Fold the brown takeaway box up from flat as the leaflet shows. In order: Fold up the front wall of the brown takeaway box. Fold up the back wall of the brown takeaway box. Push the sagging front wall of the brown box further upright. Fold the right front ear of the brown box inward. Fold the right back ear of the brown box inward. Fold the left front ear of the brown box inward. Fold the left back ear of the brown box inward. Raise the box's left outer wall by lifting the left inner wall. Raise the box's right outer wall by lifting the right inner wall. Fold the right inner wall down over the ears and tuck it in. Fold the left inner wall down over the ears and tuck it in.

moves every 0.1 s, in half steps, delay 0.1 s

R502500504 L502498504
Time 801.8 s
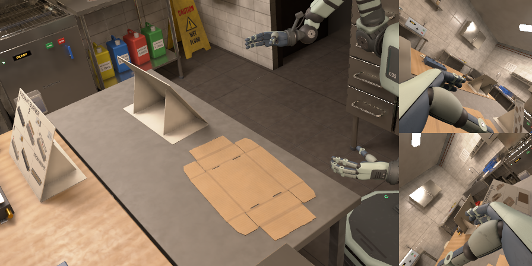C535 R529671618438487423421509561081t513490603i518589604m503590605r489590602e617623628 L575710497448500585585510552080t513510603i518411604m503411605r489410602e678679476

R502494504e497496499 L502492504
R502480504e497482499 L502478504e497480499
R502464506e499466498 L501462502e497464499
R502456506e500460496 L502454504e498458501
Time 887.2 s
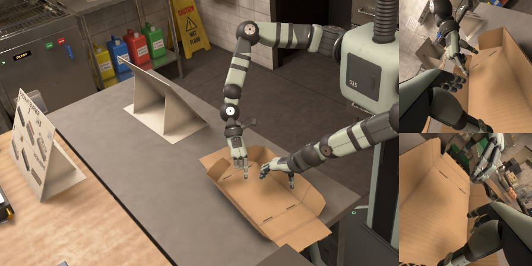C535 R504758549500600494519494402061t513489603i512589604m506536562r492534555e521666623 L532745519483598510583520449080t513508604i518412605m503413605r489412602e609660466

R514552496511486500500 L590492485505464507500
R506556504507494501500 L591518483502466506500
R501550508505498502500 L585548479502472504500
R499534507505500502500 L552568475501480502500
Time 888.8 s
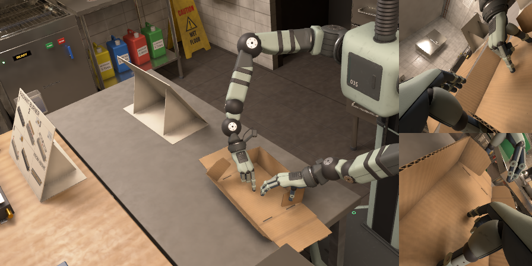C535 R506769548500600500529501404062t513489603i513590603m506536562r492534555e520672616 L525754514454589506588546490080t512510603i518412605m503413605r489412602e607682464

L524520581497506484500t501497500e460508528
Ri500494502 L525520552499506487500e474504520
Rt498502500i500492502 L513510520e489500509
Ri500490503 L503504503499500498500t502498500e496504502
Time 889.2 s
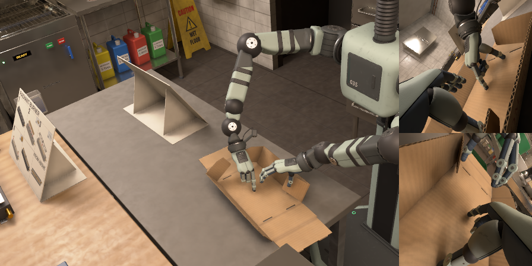C535 R506770549500600501529501404062t513489603i513591603m506536562r492534555e520672616 L528757531463593505592538487080t512507603i518412605m503413605r489412602e597683471

Ri500488503 Le498502501
Ri500487504
Rt498503500i500485504 Lt502499500
R501520506t498503500i500484504
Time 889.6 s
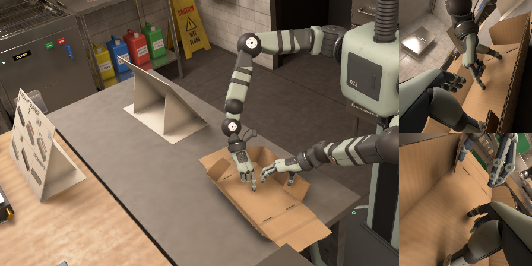C535 R506769548500600500529500404062t513489603i513590603m506536562r492534555e520672616 L528757531463593505592537487079t513505603i518412605m503413605r489412602e597683471

Rt498504500
Rt499505501
Rt499504501i500486503
hold
Rt500504501
hold
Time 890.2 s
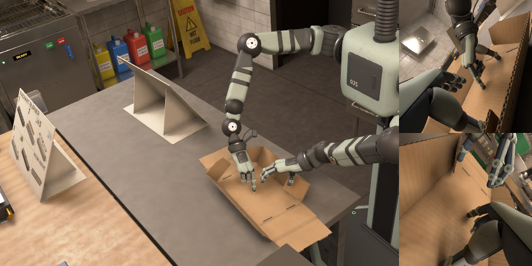C535 R506769548500600500529500404059t512491603i513588604m506536562r492534555e520672616 L528757531463593505592537487079t513504603i518412605m503413605r489412602e597683471

hold
hold
Rt501503501
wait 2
R499520509507502501500t501503500
hold
Rt501503500
Rt501504501 L498500496
L492486475500498504500
Rt502503501 L484470448502496510500
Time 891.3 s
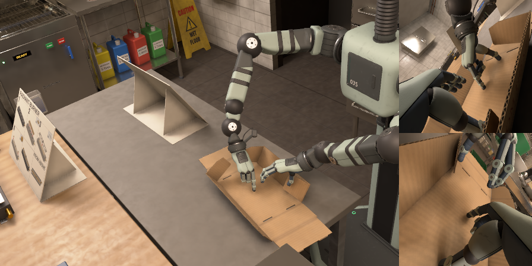C535 R506769548500600500529500404058t512491603i513588604m506536562r492534555e520672616 L528757531463593505592537487078t514504603i518412605m503413605r489412602e597683471

L485454426503496512500t500502501
R500522511 L490444415500496511500t499504501
L476446414501498508500t499504500e553466471
L455452417501500506500e536472482
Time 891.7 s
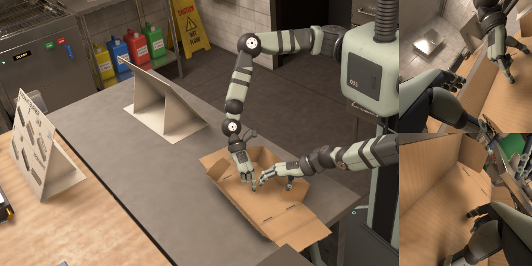C535 R506769548499600500529500404058t513492603i513588604m506536562r492534555e520672616 L525747515456589505589545490080t513507604i518412605m503413605r489412602e606677464

L437466418e515482494
L428476420501500502500
L425494421
L421504423
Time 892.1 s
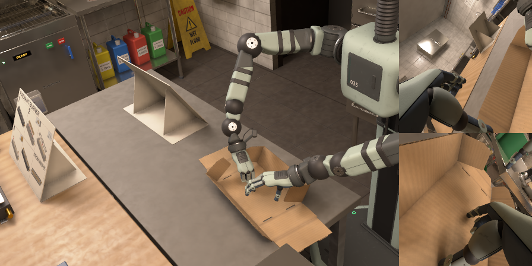C535 R506769548499600500529500404058t513492603i513588604m506536562r492534555e520672616 L512740497454588506588547490080t513508603i518412605m503413605r489412602e610673463

Rt502502500 L422514425
L423520427
L436538436498500501500
Rt502503501 L455556452
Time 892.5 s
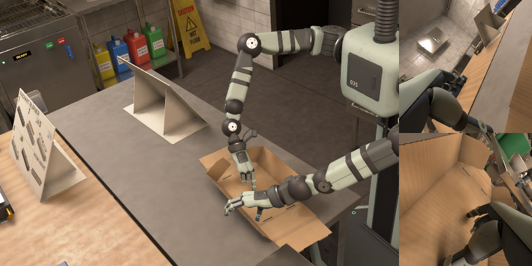C535 R506769548499600500529500404058t513492603i513588604m506536562r492534555e520672616 L496744481454588506588547490080t513508603i518412605m503413605r489412602e601677467

L490564478
L524556505
Ri499487503 L547536523e526518480
L557518530
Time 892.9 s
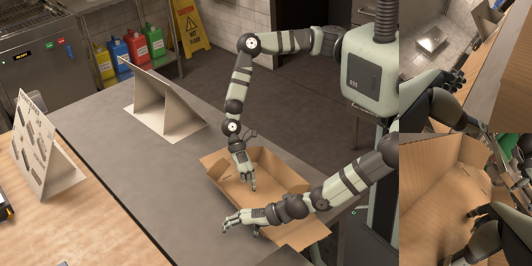C535 R506769548499600500529500404058t513492603i513588604m506536562r492534555e520672616 L496756478454588506588547490080t512508603i518412605m503413605r489412602e597687470

Rt502502501 L559506536
Rt502502500 L554498544t501501500
L543492555
L534488568
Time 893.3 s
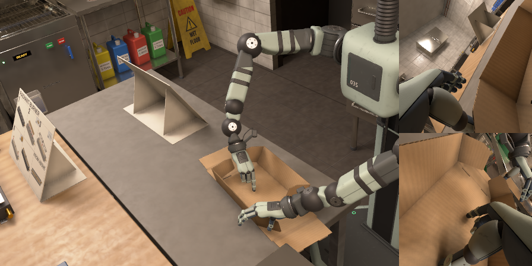C535 R506769548499600500530500404058t513492603i513587604m506536562r492534555e520672616 L507757486453588505588547490080t512508604i518412605m503413605r489412602e605685465

Rt502503501 L507484582
L481486591e465498524
L446492582
L422502562t501500499
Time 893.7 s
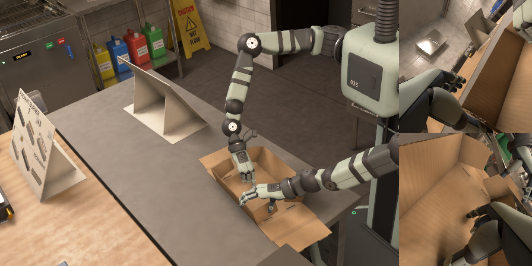C535 R506769548499600500529500404058t513492603i513587604m506536562r492534555e520672616 L507754503453588505588547489080t512509603i518412605m503413605r489412602e602683466

L415510535t502500499
Rt502502500 L422516512
L452514501t502498500
Rt501502500 L480504500t501495502
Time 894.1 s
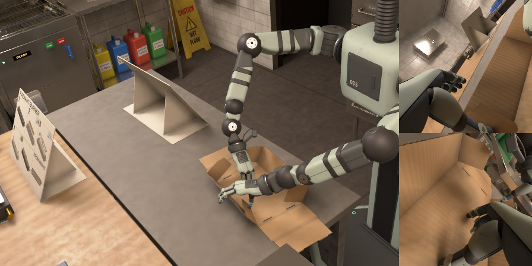C535 R506769548499600500529500404057t513492603i513588604m506536562r492534555e520672616 L491756509454588505588547489080t513510602i518412605m503413605r489412602e590686477

Lt501494502
hold
Rt501502501 Lt500496501
Lt499498500
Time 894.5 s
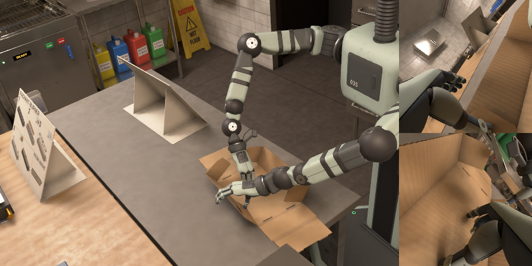C535 R506769548499600500529500404057t513492603i513588604m506536562r492534555e520672616 L490756509453588505588547490080t514505604i518412605m503413605r489412602e588687479

Lt499499500
hold
Rt501502500
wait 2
Lt499499500
hold
Lt498499500
hold
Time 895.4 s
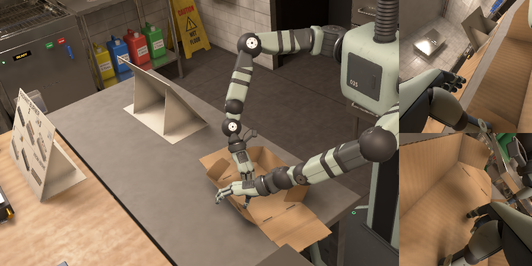C535 R506769548499600500529500404057t513492603i513588604m506536562r492534555e520672616 L490756509453588505588547490079t514505604i518412605m503413605r489412602e588687479

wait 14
Lt500499500
hold
hold
hold
hold
hold
hold
hold
Lt500504500
Li499500500m500508500r500503500
Ri500487503 Li497499500m500526493r500520499
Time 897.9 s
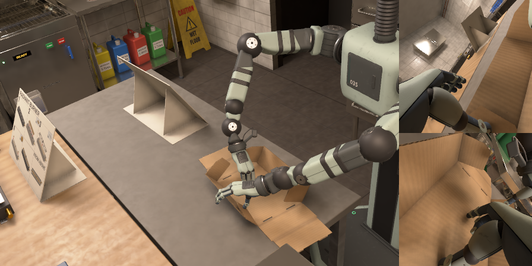C535 R506769548499600500529500404057t513492603i513588604m505536562r492534555e520672616 L490756509453588505588547490080t513505604i518412605m503413605r489412602e588687479

Lt500503499i496499499m501547472r501548482
Li496499499m502542460r502550461
Rt500502500 Lm502524465r503533456
Lm501507481r502510469
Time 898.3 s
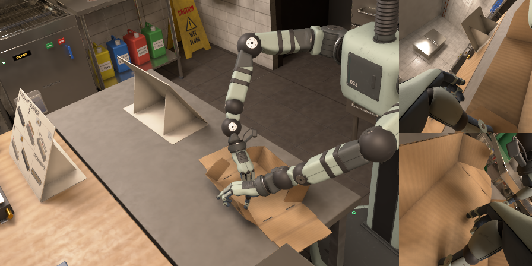C535 R506769548499600500529500404057t513492603i513588604m506536562r492534555e520672616 L490756509453588505588547490061t513509603i514414605m504457582r490456587e588687479

Lt499501500m500501493
Lm500500498r500500496
Lt499498501i500501500
L520492496t500491499i500504500
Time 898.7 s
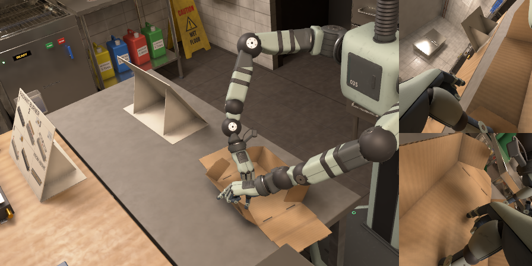C535 R506769548499600500529500404057t513492603i513588604m506536562r492534555e520672616 L490756509453588505588547490059t513511603i513414605m505463563r492466556e588687479

L551476491t500486495i500507496
L569458479t500484489i500508491e557464445
L576446463t500487488i500507489
L578442458t500495493i500506488
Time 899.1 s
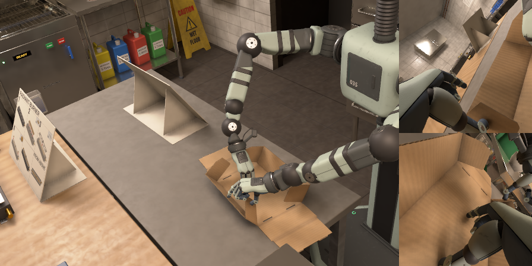C535 R506769548499600500529500404057t513492603i513588604m506536562r492534555e520672616 L499751507453588505588547490041t513497599i513424604m505463563r491466556e595682472

L582446463501504497500t500496496i500502494
L579472466499514492500i500504496
L567508464496526486500t500495499i500503501m500500499r500500499
L558532462495534483500t500501500i499500500
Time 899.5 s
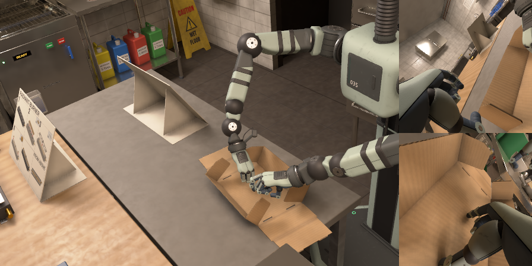C535 R506769548499600500529500404057t513492603i513588604m506536562r492534555e520672616 L518742498456590507588544484030t513490591i513431592m505463563r491466556e614672461

L555542461495534483500t500501500i500500499
L556546452496526486500i500500498
L560552442498514490500m500500501e543522484
L561552430500498496500
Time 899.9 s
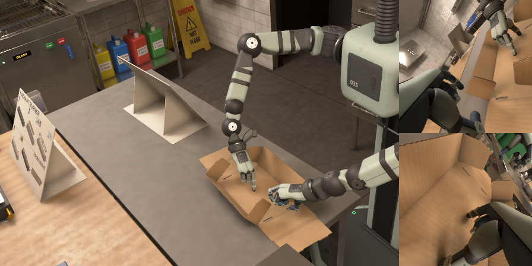C535 R506769548499600500529500404057t513492603i513588604m506536562r492534555e520672616 L528749491467594512587535465030t513490591i513431592m505463562r491466555e620672458

L559552424500484500500t500499500
L547554436502480504500
L531560456503484507500
L518564477503492512500
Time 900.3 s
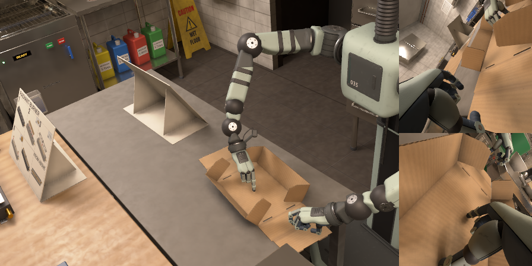C535 R506769548499600500529500404057t513492603i513588604m506536562r492534555e520672616 L541760476467594510589534471029t513489591i513432591m505463563r491466555e631679455

L508564492504496514500
L501546502502498510500
hold
hold
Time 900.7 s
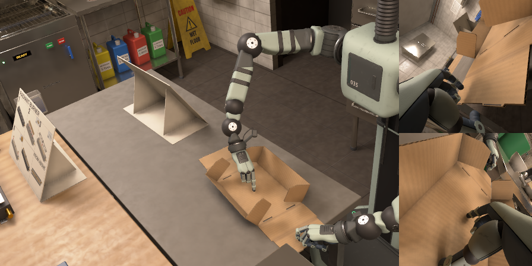C535 R506769548499600500529500404057t513492603i513588604m506536562r492534555e520672616 L543773473460591511588542476029t513489591i513432591m505463563r491466555e630689456

hold
L498500501
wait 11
Rt501502500 L493500509501500502500
L487500516502502504500
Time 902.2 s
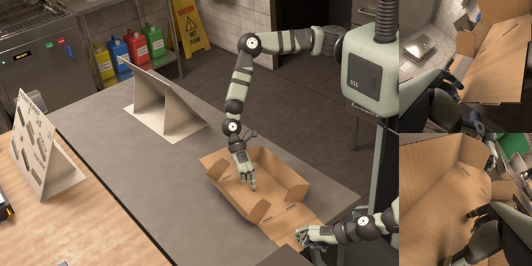C535 R506769548499600500529500404057t513492603i513588604m506536562r492534555e520672616 L543773473459591511587542476029t513489591i513432591m505463563r491466555e630690456

L485500522
L486496523
L490486522
L492476517
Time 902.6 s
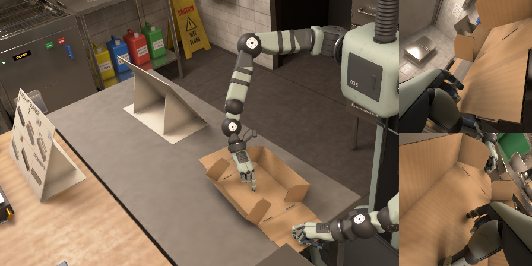C535 R506769548499600500529500404058t513492602i513588604m506536562r492534555e520672616 L540773477458590512586544475029t513489591i513432591m505463563r491466555e627690456

L490466513501510502500t499500499
L487462516502522504500
Rt501501500 L483456521502530506500
Ri501488502 L476452526502534506500t501500500e487482501
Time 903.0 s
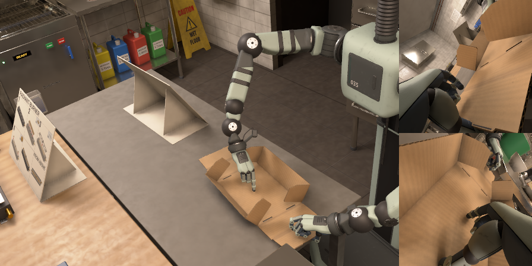C535 R506769548499600500529500404057t513492602i512587604m506536562r492534555e520672616 L539767480458589516584545469029t512490591i513432591m505463563r491466555e627687456

L474450531502538506500t502500500
L475450533502536506500
L474442542502528504500t501499500
L468430553503520501500
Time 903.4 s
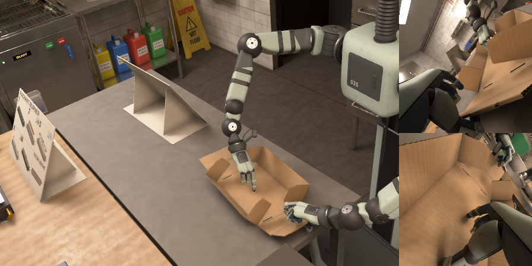C535 R506769548500600500529500404057t514492602i513587604m506536562r492534555e520672616 L535757485459587528572549450030t513490591i513432591m505463563r491466555e624683457

L463428566499510498500
L459436577496504495500
L454452585495500493500
L451468589494500492500t500499499
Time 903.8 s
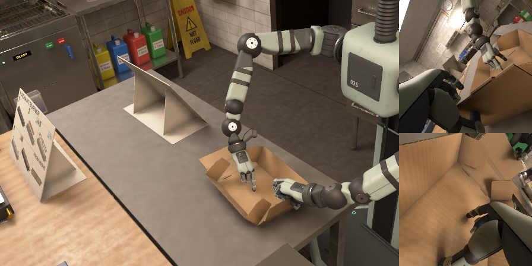C535 R506769548500600500529500404057t514492602i513587604m506536562r492534555e520672616 L528743498463588531567548444030t513490591i513432591m505463563r491466555e618674459

Rt501501501 L453486583492500491500e440482532
L459500572492500492500t501498498r500500501
Rt501501500 L476506545
hold
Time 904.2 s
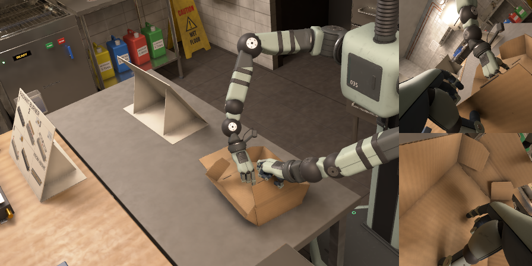C535 R506769548499600500529500404057t514492603i513587604m506536562r492534555e520672616 L518739515468591526570541441029t513489590i513432591m505463563r491466555e606670465

hold
Ri500487503
Lt500501500
hold
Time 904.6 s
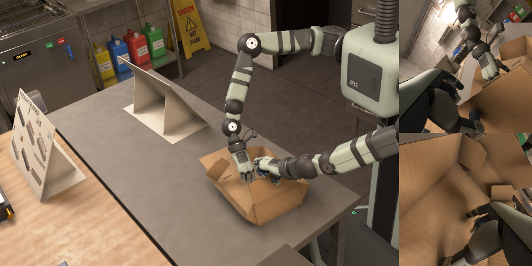C535 R506769548500600500529500404057t514492602i513587604m506536562r492534555e520672616 L517739517468591526570541441028t513489590i513432591m505463563r491466556e604669466

hold
hold
Lt500501500
hold
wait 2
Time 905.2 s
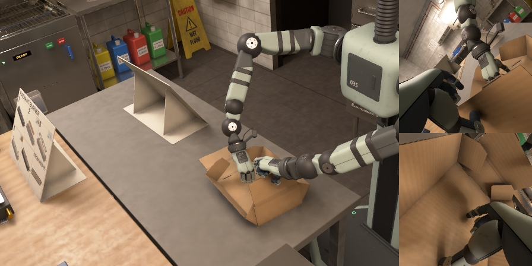C535 R506769548499600500529500404057t514492602i513587604m506536562r492534555e520672616 L518739517468591526570541441029t513489591i513432591m505463563r491466556e604669466

Ri500487503
Rt502501501
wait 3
Rt500506502i500489502 L512486473498500496500t499504502i500497502
Rt499510497i499489497 L528470444498500494500t502509506i500493506
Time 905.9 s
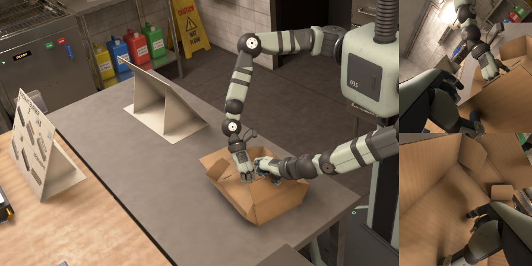C535 R506769548499600500529500404057t514492603i513587604m506536562r492534555e520672616 L518739517468591526570541441029t513489591i513432591m505463563r491466556e604669466

Rt499515490i500486492 L535448430495500493500t501515510i500490510
R500522511t499517488i500482488 L532440443492502491500t499516511i500489512
Rt500512492i501483494 L510458502485508485500t498512507i500490508
R499506509t500513498i502481499m500500499r500500499 L491490565480514478500t501506503i500494503
